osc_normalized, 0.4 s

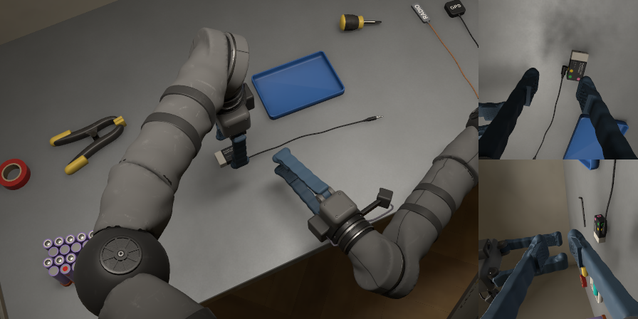R 446 -137 105, 97 -22 -10, -10 2 -99, 26. L 542 -106 107, 0 0 -100, 91 -41 0, 50. Camera 177 206 970, 35 -31 -89, -76 -64 -7

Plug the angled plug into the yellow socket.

done
